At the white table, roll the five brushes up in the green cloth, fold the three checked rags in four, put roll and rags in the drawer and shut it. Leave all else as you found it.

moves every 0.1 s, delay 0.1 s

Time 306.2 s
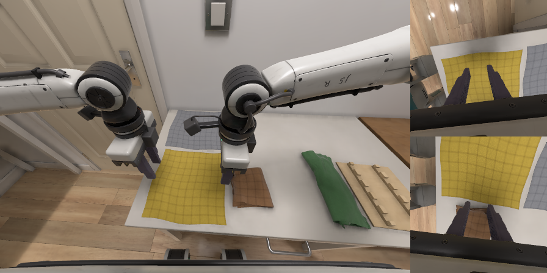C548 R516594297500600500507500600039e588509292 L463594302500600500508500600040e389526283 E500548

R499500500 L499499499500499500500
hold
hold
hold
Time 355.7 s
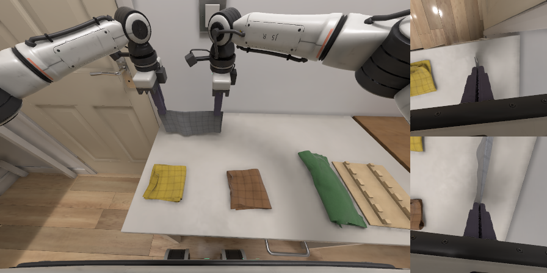C548 R514583355500599511505489599002e571516299 L461583358501599510505490599003e409529298 E500548

R500511496503500499500 L500512497504500500500
R499511493504500500500 L500511493504500500500
R499510491505500500500 L499510491505500500500
R500509489505500500500 L500510489505501500500
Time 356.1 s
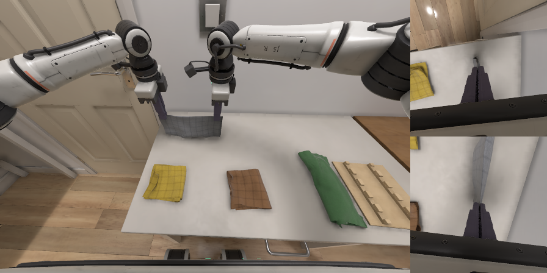C548 R514588353501599517505483598002e574516299 L461588356501599516505484599003e406531296 E500548

R500509488505500500500 L500510488505500500500
R500510487505500500500 L499510487505500499500
R499510486505500500500 L499510486505500499500
R499510486505500499500 L500510486505500500500
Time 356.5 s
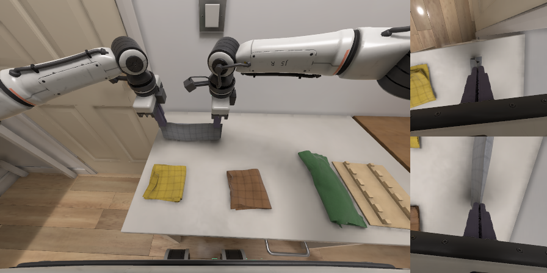C548 R513592347501597525505475597002e579516298 L461592350502597524505476597003e399534293 E500548

R500511487505500499500 L500511486504500500500
R500511487505500500500 L499511486504500500500e489501492
R499511486505500500500e503497498 L499511486505500500500e490502492
R499511486504500500500 L500510487505500500500
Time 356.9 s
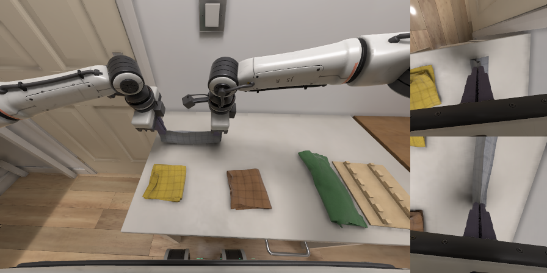C548 R513597341502595532505468594002e581515297 L461597344501595532505468595003e393535289 E500548

R499511487504500500500 L499511488504500500500
R500512488504500500500 L499513489504500500500
R500513488504500500500 L500512489504500500500
R500513489504500500500 L500512488504500500500
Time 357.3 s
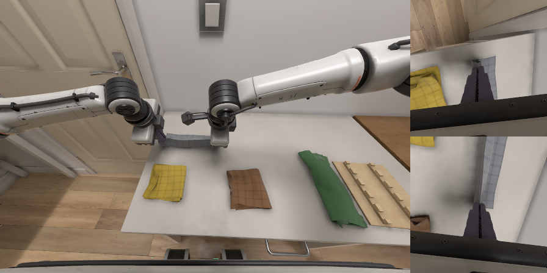C548 R513602336502592539505461592002e581515297 L460602339502592538505462592003e390538286 E500548

R499512489504500499500 L499512488504500500500
R499512488504500499500 L499513488504500499500
R500511489504500500500 L500512489504500499500
R500510491503500500500 L500510491503500500500
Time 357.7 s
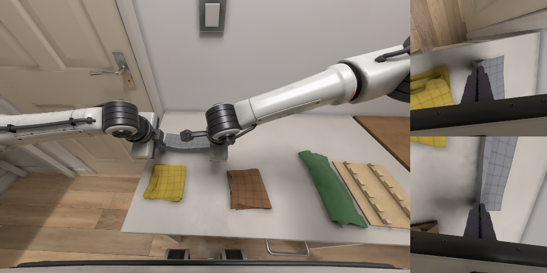C548 R512607331503590544505456590002e580517298 L460607333503590544504456590003e387542283 E500548

R500508492502500500500 L500508493502500501500
R500505495502500500500 L499505495501500500500
R500502498
hold
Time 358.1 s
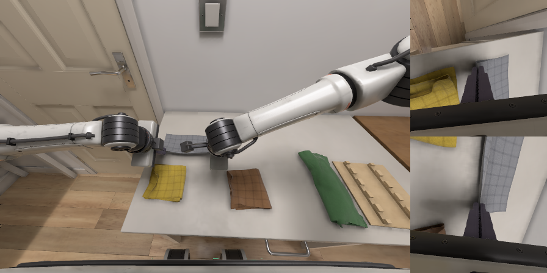C548 R512610328503588547505453588002e579519299 L460610331502589546504454589003e386544282 E500548

L500500500
hold
L500500500501500500500
hold
hold
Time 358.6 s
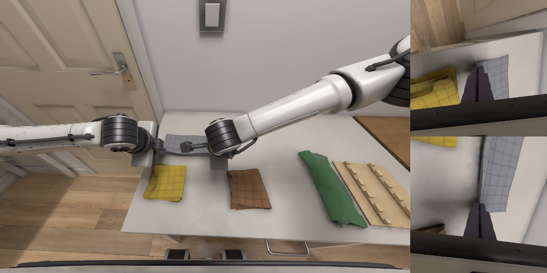C548 R512610328503588547505453588002e578519299 L460610331503588547504453588003e386544281 E500548

R500500500500500500520 L500500500500500500520
hold
hold
hold
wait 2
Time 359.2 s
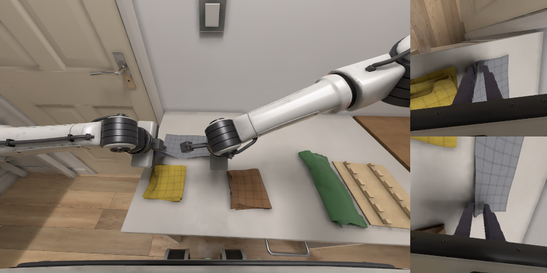C548 R512610328503588547505453588022e578519299 L460610331503588547504453588023e386544281 E500548

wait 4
R500499498 L500499499499500500500
R500496495498500500500 L500496495498500500500
R500493493497500500500 L500493493497500501500
R501492491496499500500 L501491491496501501500
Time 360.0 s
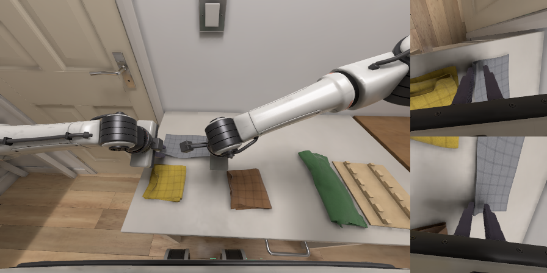C548 R512609327503589546505454589022e579518298 L460609329502589545504455589023e385544281 E500548

R503490490495499500500 L503490491495503501500
R508488490494500500500 L506490494494506502500
R514488491494501501500 L510490498493510504500
R518488492493500501500e522489489 L513489501493513505500
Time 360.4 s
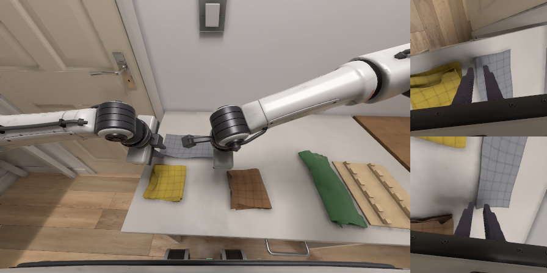C548 R515604322502592539504461592022e583516297 L462605326503593538512462592023e387541283 E500548

R521487493493500500500e523490488 L514489503493515505500
R521486493493500500500 L515489503492516505500
R522487493493500500500 L516490504492516505500
R522489493494500500500 L517493505494516505500
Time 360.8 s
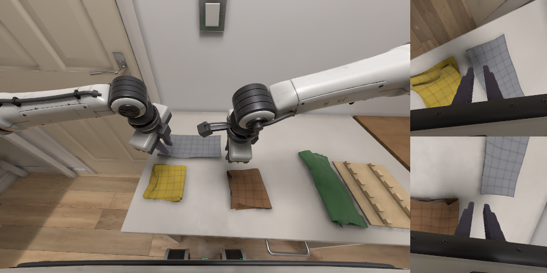C548 R524598319501596529505471596022e593512292 L468600327502597526536475590023e393537289 E500548

R522492493494500500500 L517496504495517505500
R521495492495500499500e512501492 L519498505496517503500e520493512
R521496491495500499500e518499488 L522500506496517502500
R521498491496500500500e521500485 L522502506497518502500
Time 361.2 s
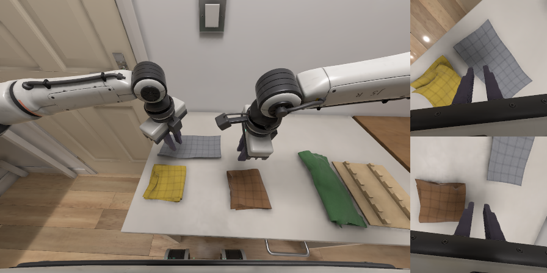C548 R534595315501598520504480598022e605512284 L478599330502599517562486577023e405534296 E500548

R522498491496500500500 L522503506497518503500
R521497491495500500500 L522502507497518503500
R521498491495500500500 L522503507497518502500
R521498492496500500500 L522503507497518502500
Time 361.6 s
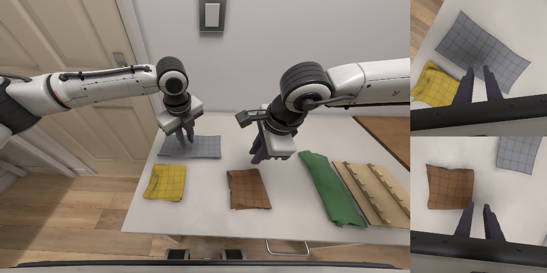C548 R542594311500599514504486599022e611512279 L486599332501599512579492560023e413534300 E500548

R521498491496500500500 L522502506497518502500
R522498491495500500500 L522502506497518502500
R521498491496500500500 L522503506497518502500
R521498491496501499500 L522503506497518502500
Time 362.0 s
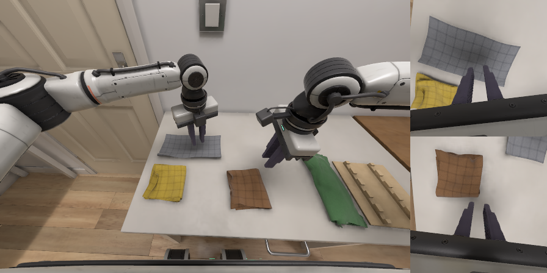C548 R552593307500600508504492600022e619515272 L496600335500600506593497536023e424535303 E500548

R521498491496500499500 L522502506497518502500
R520498491496500500500 L521503506497517502500
R518498491496500500500 L520505506498516502500
R514499493497500500500 L517507505499513501500e523500501
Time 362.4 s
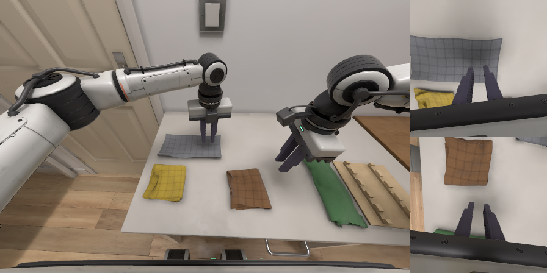C548 R561592303500600502505498600022e625517265 L506602337498600501599502510023e437535304 E500548

R509500494e505500491 L514510505499509500500e518501500
R506500494 L511510504500507500500
R504499495 L508509502500505500500
L505506502501503500500
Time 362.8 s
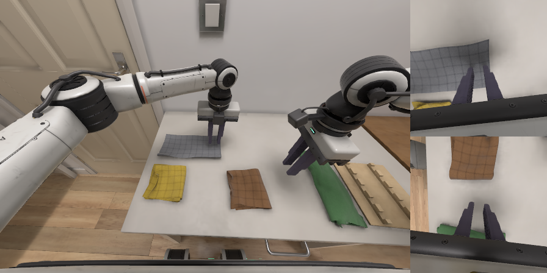C548 R565592300500600500505500600022e628519259 L512606339497600500600503496023e447537304 E500548

R501500499 L502503501
hold
hold
L500501500500500500532
hold
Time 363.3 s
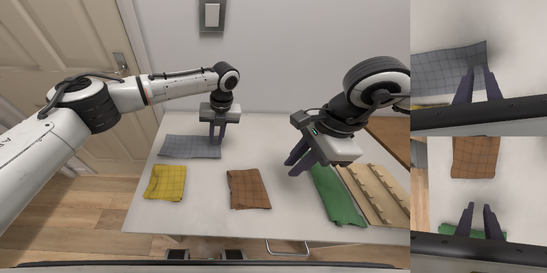C548 R565592299500600500505500600022e628519259 L512607339497600501600503495023e448537304 E500548

hold
hold
hold
hold
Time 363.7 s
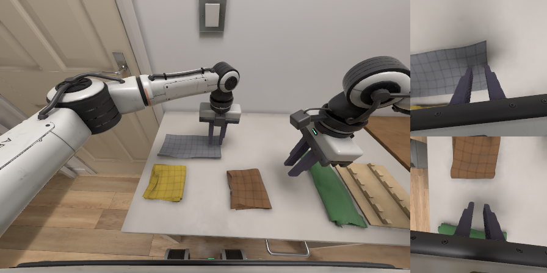C548 R565592300500600500505500600022e628519259 L512607339497600501600503495050e448537304 E500548

hold
L500502500
L499504500499500499500
L499506500
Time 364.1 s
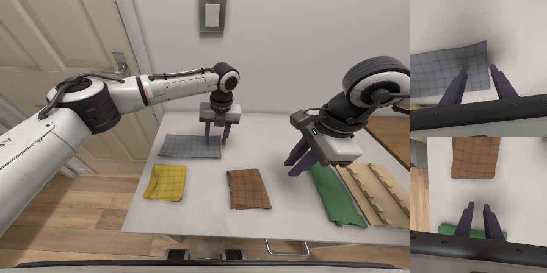C548 R565592300500600500505500600022e628519259 L512608339497600501600503495055e448537304 E500548

L499507501
L500508501
L500509500
L500508500
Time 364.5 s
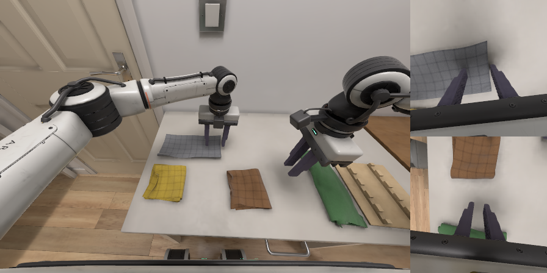C548 R565592300500600500505500600022e628519259 L512611339498600500600502495055e448539304 E500548

L500506500
L500504500
hold
hold
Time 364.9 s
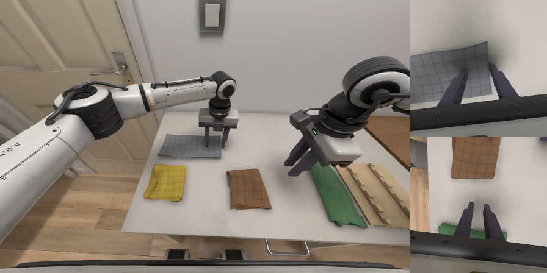C548 R565592300500600500505500600022e628519259 L512614339498600500600502495055e448541304 E500548

hold
L500501500
L500502500
L500502500
L500503500
hold
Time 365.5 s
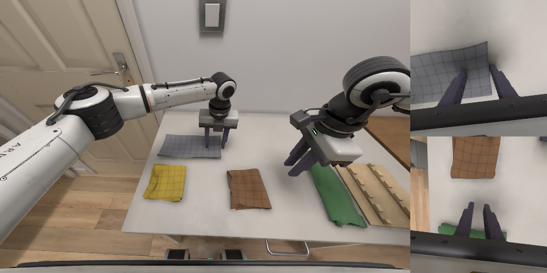C548 R565592300500600500505500600022e628519259 L512614339498600500600502495055e448541304 E500548

L500504500
hold
L502503500
L503504500
L504504500
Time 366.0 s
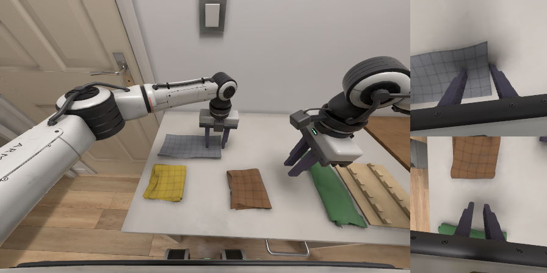C548 R565592300500600500505500600022e629519259 L512614339497600500600503495054e449541304 E500548

L505504500
hold
hold
hold
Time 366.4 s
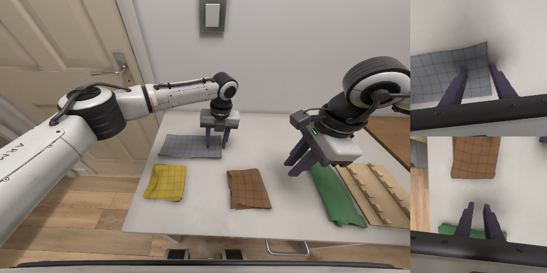C548 R565592300500600500505500600022e629519259 L513614340497600500600503495054e449541304 E500548

L503504499500500499492
L500503499
L496503499
L493503500
L492503500
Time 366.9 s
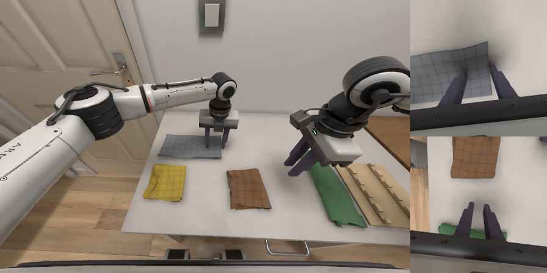C548 R565592300500600500505500600022e628519259 L512614339498600500600502495046e447541304 E500548

L492504500499500500492
L492504500
L494503500500500500492
hold
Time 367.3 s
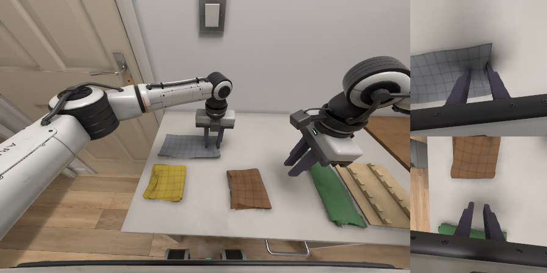C548 R565592300500600500505500600022e628519259 L509614340497600500600503495030e445541304 E500548

L499504500500500500492
hold
L500504500499500500492
hold
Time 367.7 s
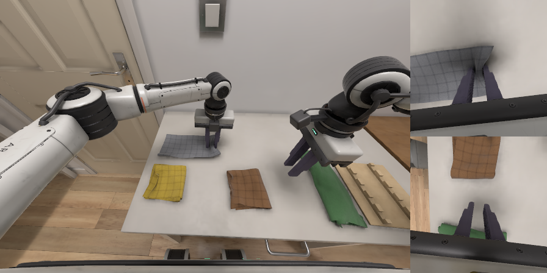C548 R565592300500600500505500600022e629519259 L508614340497600500600503495015e444541304 E500548

L501503500500500499494
hold
L500504500500500500495
hold
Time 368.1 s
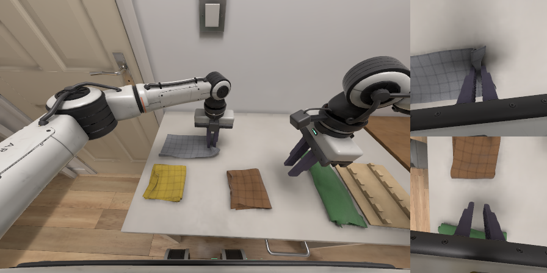C548 R565592300500600500505500600022e629519259 L509614340498600500600502495011e444541304 E500548

L500503500500500500496
hold
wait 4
L503498500500500500535
L506497499
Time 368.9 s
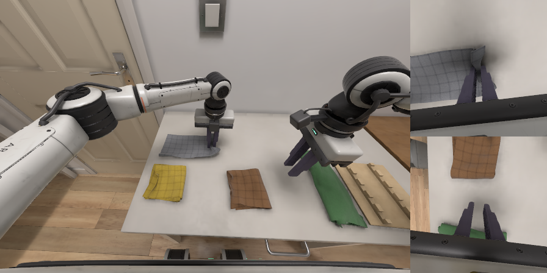C548 R565592300500600500505500600022e628519259 L509614340498600500600502495021e445541304 E500548

L509496499
L510495500
L510496500
L507499500
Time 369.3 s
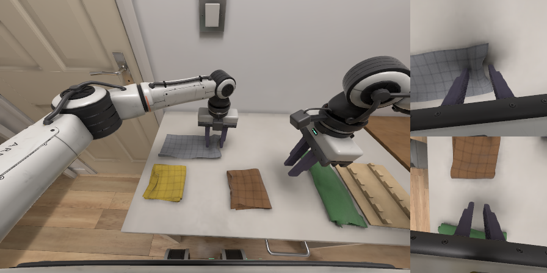C548 R565592299500600500505500600022e628519259 L512612339498600500600502495046e447541304 E500548

L504500500
hold
hold
hold
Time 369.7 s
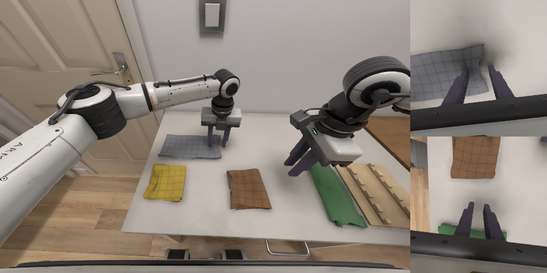C548 R565592300500600500505500600022e628519259 L514612339498600500600502495046e449541304 E500548

hold
L500501500
L500502500
L499503500
L499503500500499500500
L499503500
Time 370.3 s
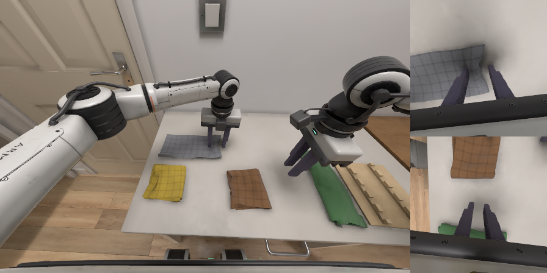C548 R565592300500600500505500600022e628519259 L514613339498600500600502495046e449541304 E500548

hold
L500501500
L500501500
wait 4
L500502500
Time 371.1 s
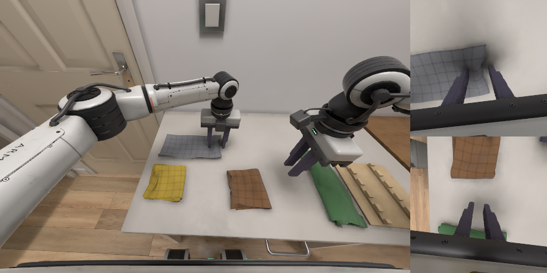C548 R565592300500600500505500600022e628519259 L514614339498600500600502495046e449542304 E500548

hold
L500502500
L500503500
hold
